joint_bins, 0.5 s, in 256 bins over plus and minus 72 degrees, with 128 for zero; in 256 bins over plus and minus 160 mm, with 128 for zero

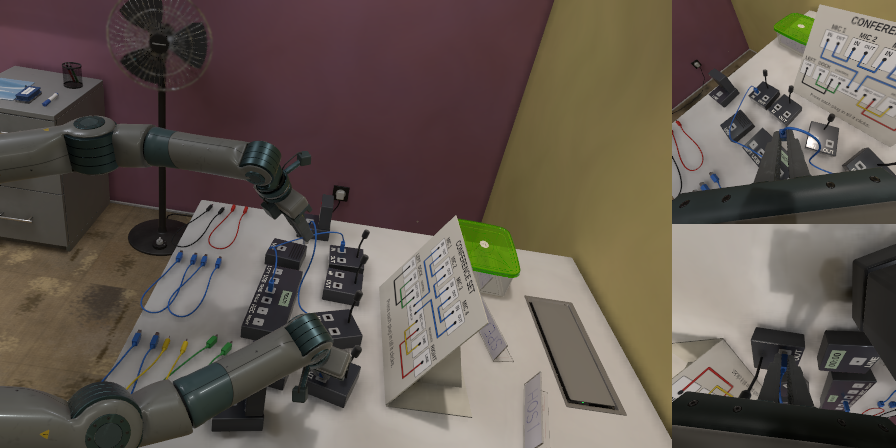R joints 68 4 -31 38 -130 71 145, 912 -75 67, 39 43 -82, -74 67 0, 11. L joints 97 11 -92 44 66 -74 58, 937 187 243, 54 21 -82, 37 -93 0, 11. Torso joints 572. Base. Camera 495 -856 949, 38 77 -51, 92 -36 15

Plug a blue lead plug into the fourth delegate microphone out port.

128 127 128 125 128 126 126 0 128 128 128 127 128 128 127 0 128 128 128 128
